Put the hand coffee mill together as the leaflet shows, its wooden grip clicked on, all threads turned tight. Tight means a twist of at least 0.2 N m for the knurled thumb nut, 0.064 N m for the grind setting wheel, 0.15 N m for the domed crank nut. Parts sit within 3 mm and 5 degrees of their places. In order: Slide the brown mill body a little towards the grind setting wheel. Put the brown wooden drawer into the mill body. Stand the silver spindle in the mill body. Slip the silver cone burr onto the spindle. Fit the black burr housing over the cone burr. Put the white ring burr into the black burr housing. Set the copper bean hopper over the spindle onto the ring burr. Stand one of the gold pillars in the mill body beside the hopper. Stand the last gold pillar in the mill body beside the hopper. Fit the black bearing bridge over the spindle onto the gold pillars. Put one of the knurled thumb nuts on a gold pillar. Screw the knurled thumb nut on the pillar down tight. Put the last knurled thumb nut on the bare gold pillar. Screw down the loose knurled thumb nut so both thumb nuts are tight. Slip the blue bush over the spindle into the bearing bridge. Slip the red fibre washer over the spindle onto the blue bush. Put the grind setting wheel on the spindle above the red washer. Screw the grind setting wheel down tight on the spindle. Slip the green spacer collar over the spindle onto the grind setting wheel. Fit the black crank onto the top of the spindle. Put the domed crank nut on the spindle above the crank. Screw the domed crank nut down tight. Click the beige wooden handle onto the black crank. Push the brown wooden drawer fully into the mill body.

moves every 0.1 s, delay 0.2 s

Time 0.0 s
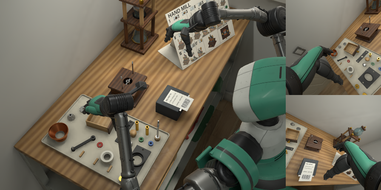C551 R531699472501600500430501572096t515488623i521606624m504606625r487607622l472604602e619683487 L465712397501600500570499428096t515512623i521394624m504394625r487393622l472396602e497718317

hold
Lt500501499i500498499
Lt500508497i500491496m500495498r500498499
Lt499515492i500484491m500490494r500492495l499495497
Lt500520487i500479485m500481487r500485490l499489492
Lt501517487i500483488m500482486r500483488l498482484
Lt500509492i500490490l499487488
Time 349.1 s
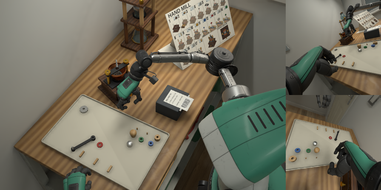C551 R487762441516598492421508440018t517523607i517570608m506543574r490540566l478539560e576729480 L447759364514584553521550416016t515468624i521438625m504438625r487437622l472435609e501755263

R517514475497480498500
R517513475497481499500
R517514474497481498500
R517514474497480498500
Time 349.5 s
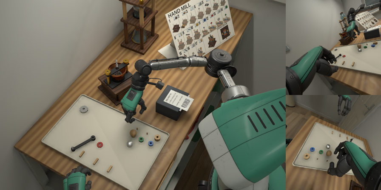C551 R493767432519598493438506422018t517523607i517570608m506543574r490540566l478539560e575731479 L447759364514584553521550416016t515468624i521438625m504438625r487437622l472435609e501755263

R517514474497480498500e490503498
R517514474497481498500
R515512477497483499500
R513510481497485499500
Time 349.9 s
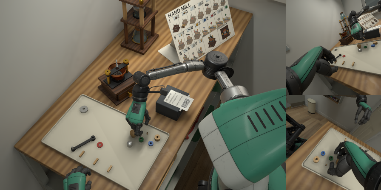C551 R500773422523597495462504408018t517523607i517570608m506543574r490540566l478539560e571733479 L447759364514584553521550416016t515468624i521438625m504438625r487437622l472435609e501755263

R510507486498489499500
R506505491499493499500
R503502495
R501501498500499500500
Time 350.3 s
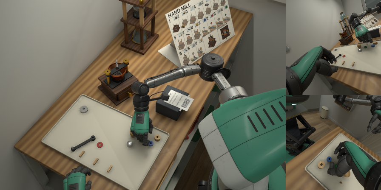C551 R504776415525597496479502402018t517523607i517570608m506543574r490540566l478539560e568735478 L447759364514584553521550416016t515468624i521438625m504438625r487437622l472435609e501755263

hold
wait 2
R501505498499498500500
R502511496498496500500
R502518496
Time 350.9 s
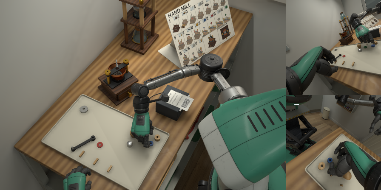C551 R504777415525597496479501402018t517523607i517570608m506543574r490540566l478539560e567736478 L447759364514584553521550416016t515468624i521438625m504438625r487437622l472435609e501755263

R501521498
R501517500
R500509500
hold
